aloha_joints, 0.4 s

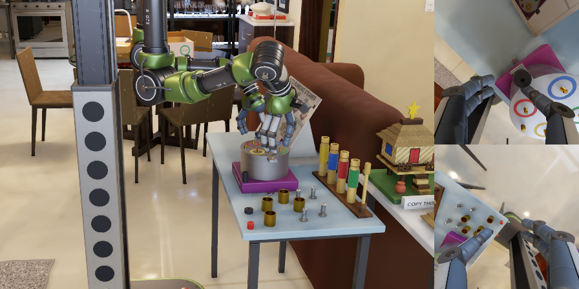R joints 37 -8 121 41 -103 111, 382 -364 1062, 0 0 -100, -71 -71 0, 50, tips 0 -34 145, 12 33 147, -12 33 147. L joints 1 -15 103 28 -62 130, 402 185 911, -4 4 -100, 74 -67 -6, 44, tips 0 32 145, 12 -29 147, -12 -29 146. Torso joints 821. Base. Camera 103 -1559 1501, 9 94 -34, 100 -9 1
[0.013, -0.267, 1.795, 0.482, -1.077, 2.262, 0.35, 0.000, 0.032, 0.145, 0.012, -0.029, 0.147, -0.012, -0.029, 0.146, 0.653, -0.137, 2.112, 0.710, -1.795, 1.934, 0.39, 0.000, -0.034, 0.145, 0.012, 0.033, 0.147, -0.012, 0.033, 0.147, 0.821, 0.000, 0.000, 0.000]

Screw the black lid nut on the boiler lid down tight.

[0.140, -0.240, 1.765, 0.531, -1.138, 2.135, 0.32, 0.000, 0.028, 0.145, 0.012, -0.028, 0.146, -0.012, -0.029, 0.146, 0.647, -0.135, 2.109, 0.707, -1.793, 1.937, 0.40, 0.000, -0.034, 0.145, 0.012, 0.033, 0.147, -0.012, 0.033, 0.147, 0.821, 0.000, 0.000, 0.000]
